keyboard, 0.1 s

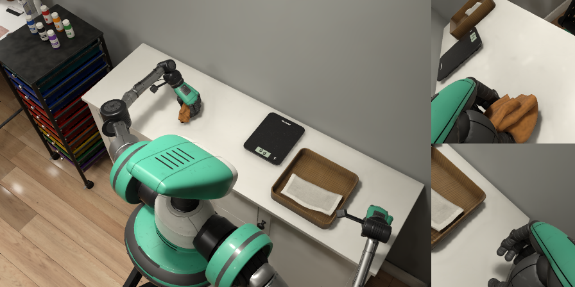R 416 1372 630, -2 100 1, 49 0 87, 34, tips 15 22 124, 21 71 126, 4 72 126, -13 72 122, -28 74 109. L -181 1498 1222, 0 100 -1, -79 0 61, 15, tips 16 -30 124, 21 -61 125, 4 -60 125, -13 -55 122, -27 -57 110. Base. Camera 2328, -4 82 58, 100 5 0

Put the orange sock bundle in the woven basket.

R> x1 L> r17 s1 x2
